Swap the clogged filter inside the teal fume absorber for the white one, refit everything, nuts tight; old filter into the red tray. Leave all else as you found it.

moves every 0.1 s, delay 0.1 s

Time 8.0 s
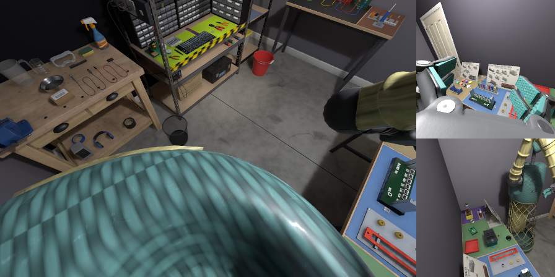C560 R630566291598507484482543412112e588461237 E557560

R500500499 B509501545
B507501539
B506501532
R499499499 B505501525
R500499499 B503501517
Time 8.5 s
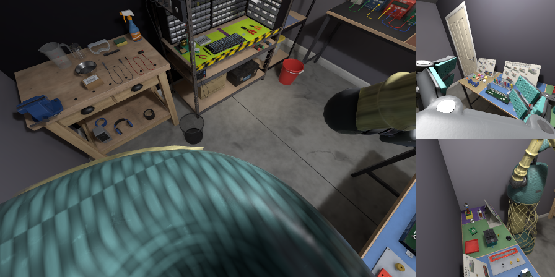C560 R630566291598507484482543412112e588461237 E557560

R501500498 B502500509
B502500503
B507500500
B516500500
B526500499
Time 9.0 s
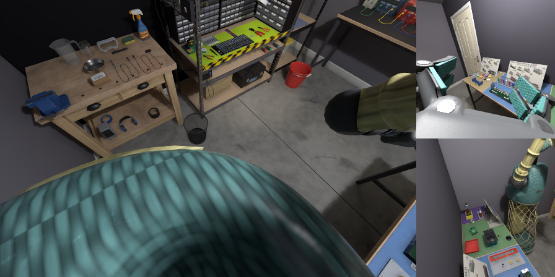C560 R630566291598507484482543412112e589461237 E557560

B535500498
B543500497
B551500497
B556500498
B560500498
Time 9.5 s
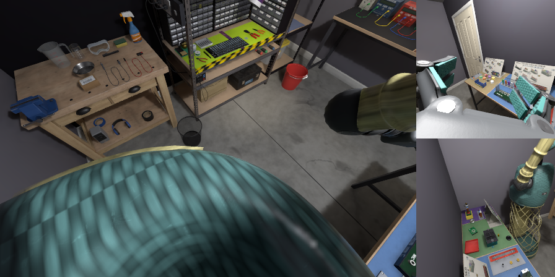C560 R630566291598507484482543412112e589461237 E557560

B563500499
B564500499
B563500499
B562500499
B558500499
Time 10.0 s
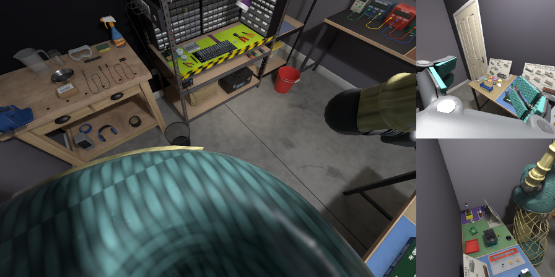C560 R630566290598507484482543412112e588461236 E557560

B552500500
B545500500
B537500500
B529500500
B520500500
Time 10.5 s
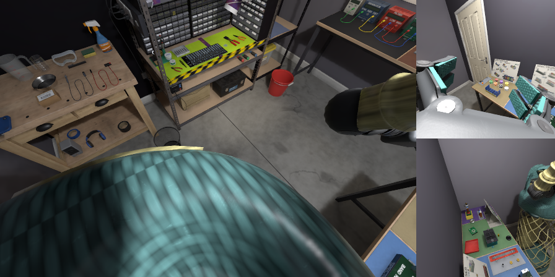C560 R630566290598508484482543411112e588461236 E557560

B509500500
B502500499
B500500495
B500500489
B501500483
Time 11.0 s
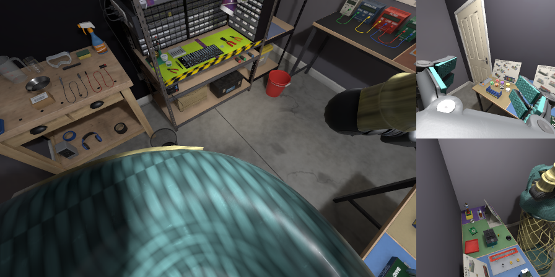C560 R630566291598507484482543412112e589461237 E557560

B501500476
B501500470
B501500465
R499499498 B502500459
B503500454
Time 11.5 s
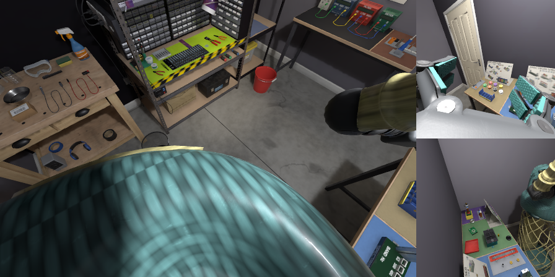C560 R630566291598507484482543412112e589461237 E557560

B503500449
B503500444
B503500440
B503500436
R500500500 B504500432
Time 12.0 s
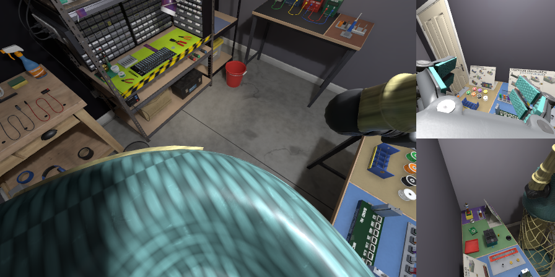C560 R630566290598507484482543412112e588460236 E557560

B504500429
B504500426
B504500424
R499499499 B505500421
B505500419
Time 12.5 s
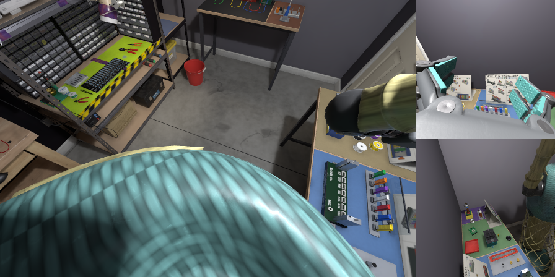C560 R630566290598507484482543412112e588460236 E557560

B504500418
B505500417
B505500416
B505500415
B505500416
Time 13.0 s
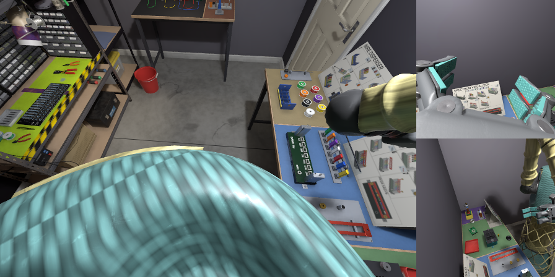C560 R630566290598507484482543412112e588460236 E557560

B505500417
B504500418
B504500419
B505500422
B505500424
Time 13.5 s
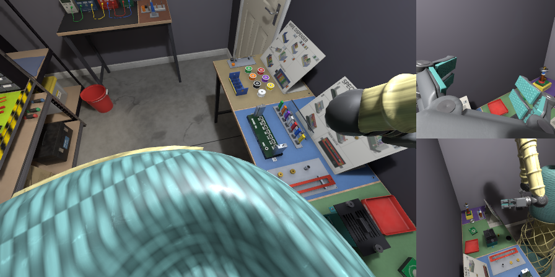C560 R630566290598507484482543412112e588460236 E557560

B504500426
B504500429
B504500434
B504500438
B503500442
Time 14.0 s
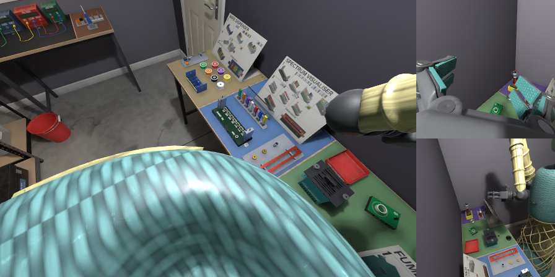C560 R630566290598507484482543412112e589460236 E557560

B503500446
B503500451
R499500501 B503500456
B503500462
B502500467
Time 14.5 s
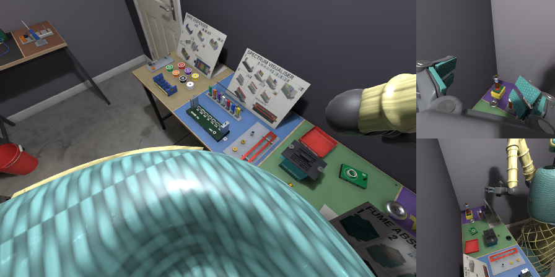C560 R630566290598507484482543412112e588460237 E557560

B501500472
R499499500 B501500478
B501500485
R499500502 B501500490
hold
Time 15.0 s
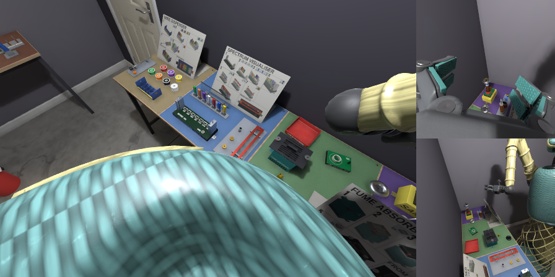C560 R630566290598507484482543412112e588461237 E557560

hold
hold
hold
hold
hold
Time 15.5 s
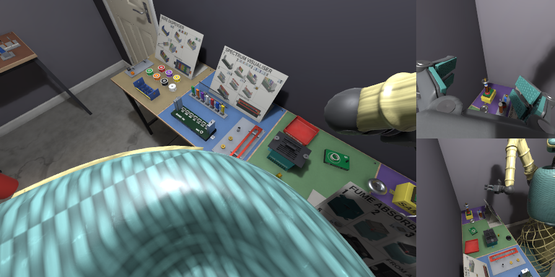C560 R630566291598507484482543412112e588461237 E557560

E494498
E473492
E441483
E408474
E383467
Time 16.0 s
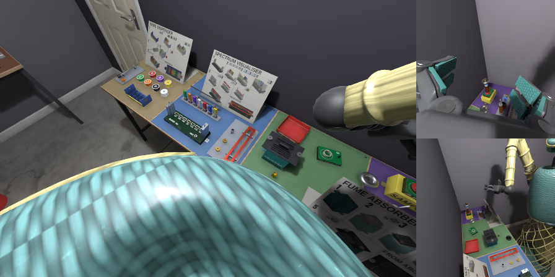C558 R624566302600507494491543410112e588461245 E551559

E371464
E373465
E392470
E424479
hold
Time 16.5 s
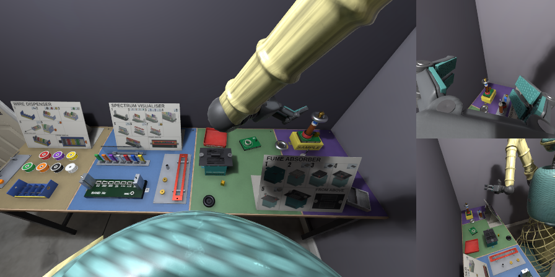C548 R557570357583507556548543423112e564464289 E514548

hold
hold
hold
hold
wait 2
R494510503503501509460
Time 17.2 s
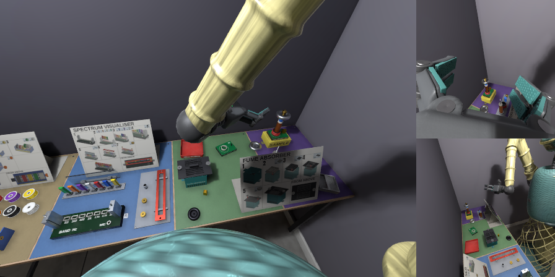C546 R538571363574507567558543431112e554465296 E506546

R488522506507503520460e512512520
R484532510510505528460e517519529
R481539512511507533460e520523533
R480542511511509534472e521526534
R479542510511512535500e522528533
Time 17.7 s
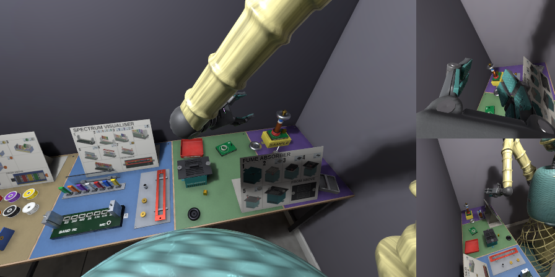C546 R531584366572528564530570436057e561473308 E506546

R480542510511514534500e522529532
R481542510510516534500e523531531
R481543510508518533500e524533530
R482542509507520532500e524534528
R483543508506522531500e523536527
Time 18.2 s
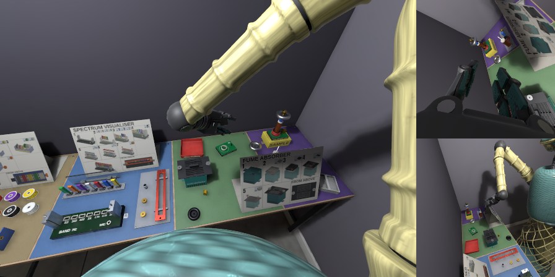C546 R520607372560560553462579452042e571490326 E506546

R483544508505524530500e524538526
R483544508504525529500e524540524
R484544508503527528500e525542522
R486544507501528526500e525544521
R487544506499529525500e525544518
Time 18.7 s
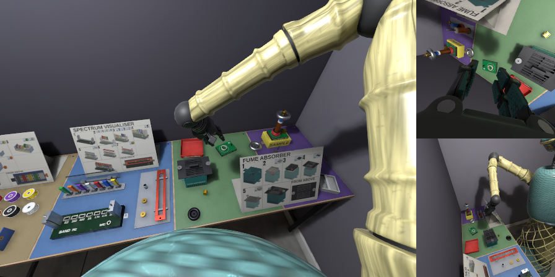C546 R511632376540585535412546491042e583511340 E506546

R487545505498530524500e525546516
R488546504496532522500e526548514
R491546503494532520500e525549512
R493545503493531518500e525548509
R495538502493527515500e523541505
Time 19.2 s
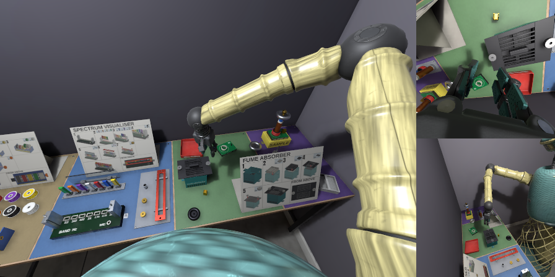C546 R504657379515598512411508545042e595537349 E506546

R497529500494521511500e517534503
R499516499496513506500e511520501
R499506499e505507500
R499501500500500501500e503500499
R500500500500500501500
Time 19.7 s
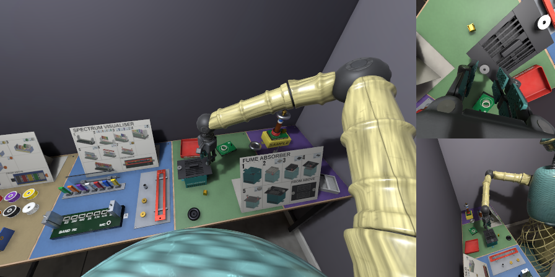C546 R503670379501600500430501571042e602551351 E506546

hold
hold
hold
hold
R501512499
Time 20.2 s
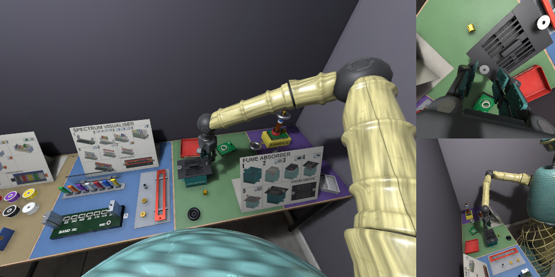C546 R503670379500600500430500571042e602551351 E506546

R503524499e497514504
R502525500e498516504
R500519500e498512503
R500510500
hold
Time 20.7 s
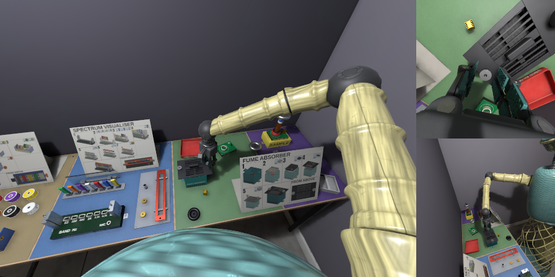C546 R503680379500600499430500571042e601557352 E506546

hold
R500500499500500500460
R500500500500500500460
R499500500500500500460
hold
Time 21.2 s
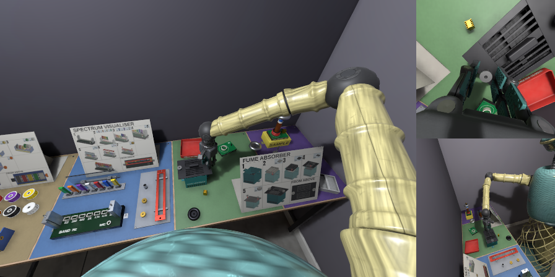C546 R504681379500600500430500571025e601558353 E506546

hold
hold
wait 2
R499500500500478500500e501502500
R499500500500456500500e501502500
R499500500500450500500e502503500
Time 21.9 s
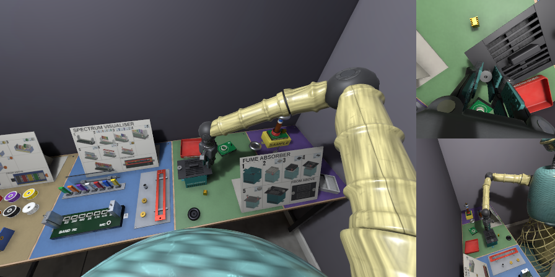C546 R504681379500600500416500554022e601558353 E506546

R500500499500449500500e502505500
R500500499500449500500
R500500499500449501500e503501499
R500500499500449501500e505505499
R500500500500450500500e505504499
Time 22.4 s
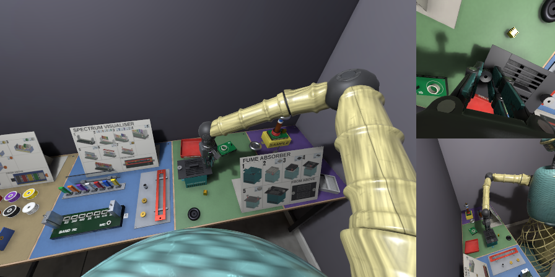C546 R504680379500600500409500460022e602559353 E506546

R500500500500450500500
R501500500500449500500e504501499
R501500500500449500500e505504499
R501500500500449500500e504502499
R501500500500449500500e501503500
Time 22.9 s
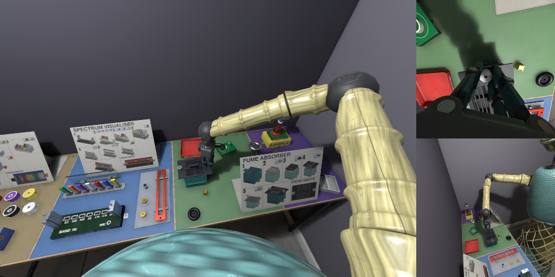C546 R504680379500600500482500402022e603560353 E506546

R501500500500449500500
R501500501500450500500e503500499
R501500501500450500500e504503499
R501500501500449500500e501503500
R500500501500449500500e501501500
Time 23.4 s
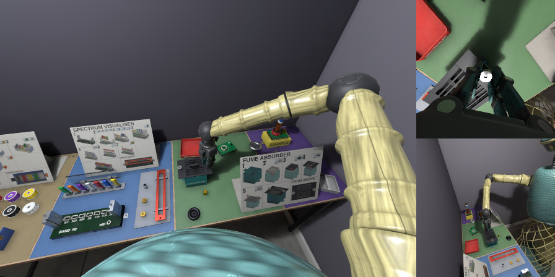C546 R503680379500600500572500430022e603561353 E506546

R500500501500450500500e501503500
R500500501500450500500
R500500501500449501500e503501499
R500500501500449501500e504503499
R500500501501449501500e501503500
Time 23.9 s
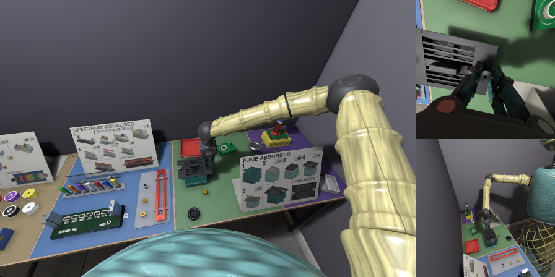C546 R504680379500600500598500521022e604562353 E506546

R500500501500449501500e501503500
R499500501500451501500
R499500501500467501500e500502500
R499500501500487500500
hold
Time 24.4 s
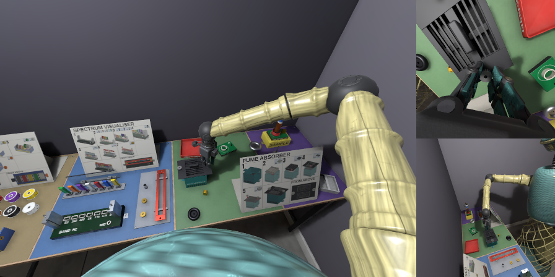C546 R504681379500600500555500584022e604563353 E506546

hold
R499500501500501500514
hold
hold
hold
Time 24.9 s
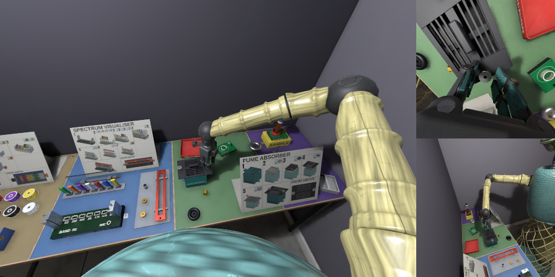C546 R504681379500600500554500584036e604563352 E506546

R500499499500508500500
R500500499500528500500e500500500
R500500500500544500500e500502500
R500500500500550500500
R500499500500551500500e499498500
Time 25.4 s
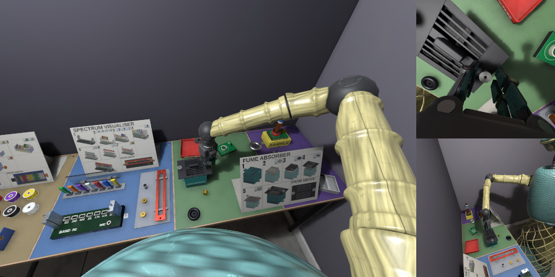C546 R504681379500600500587500549036e604563352 E506546

R499499500500551500500e500500500
R500501500500551500500e500500500
R500500500500551500500e499498500
R500500499500551500500e499498500
R500500499500551499500e500498500
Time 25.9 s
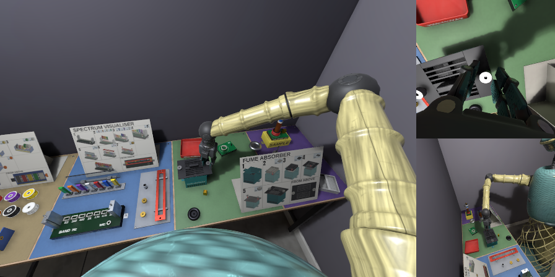C546 R503680379500600500589500455036e604562352 E506546

R500500500500550499500e500499500
R500500500500551500500
R500500500500551500500e500499500
R499499500500551500500
R500500500500550500500e500499500
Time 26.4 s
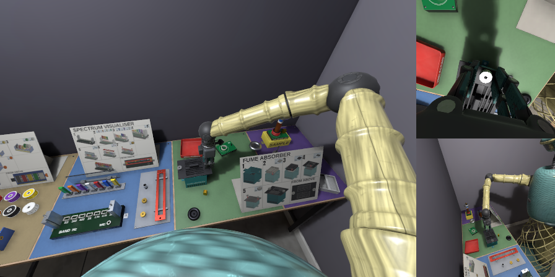C546 R504680379500600500512500401036e603561352 E506546

R500500500500550500500
R500500500500551500500e499498500
R499499500500551500500
R499499500499551500500e500499500
R500499500500551500500e500500500
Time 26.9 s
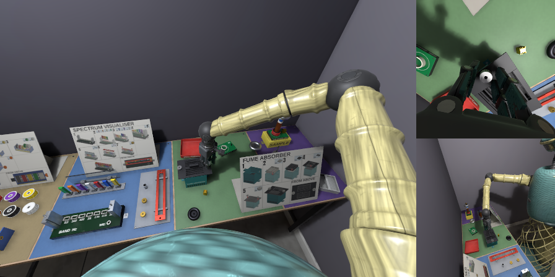C546 R503680379500600500425500434036e602559353 E506546

R500501500500551500500
R500500500500550500500e499497500
R500500500500551500500e500499500
R500500499500551500500e499498500
R500500500500550500500e499497500
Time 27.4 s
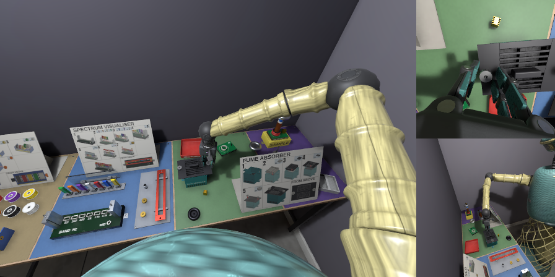C546 R504681379500600500404500527036e602559353 E506546

R499500500499550500500
R499499500499551500500e498496500
R499499499500551500500e499498500
R500500499500542500500
R500500500500522500500
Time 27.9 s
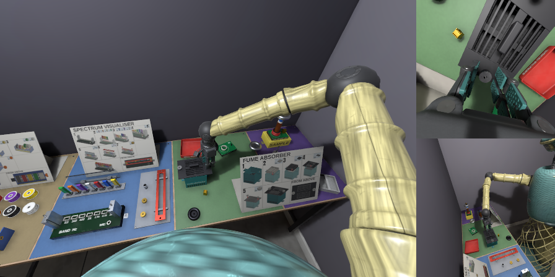C546 R504681379500600500466500594036e601557353 E506546

hold
R500499500500501500500
R500500500500500500464
R500500500
hold
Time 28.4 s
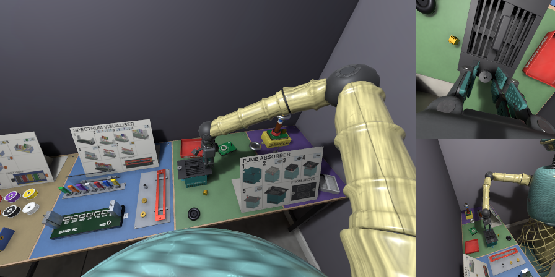C546 R503681379500600500478500598032e600556353 E506546

hold
hold
hold
R500499500500492500500e501503500
R500499500500472500500e502505500
R500499500500456500500e502505500
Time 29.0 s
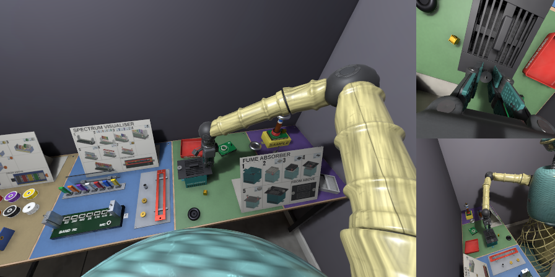C546 R504681379500600500473500596022e600556353 E506546

R500499500500450500500e502504500
R500499500500449500500e501503500
R500499500500449500500e501503500
R500499500500449500500e502504500
R500499500500449501500
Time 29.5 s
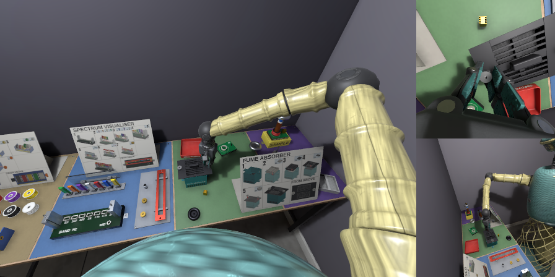C546 R504680379500600500407501536022e601558353 E506546

R500499500500449501500e503501499
R500499500501450500500e504503499
R500499500501450500500
R500499500500449501500e501503500
R500499500500449500500e505504499
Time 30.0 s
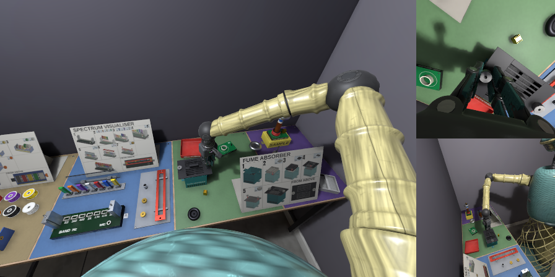C546 R504680379500600500417500444022e602559353 E506546

R500499500500449501500
R500499500500449501500e503501499
R500499500500449500500e501504500
R500499500500449500500
R500499500500449500500e500500500
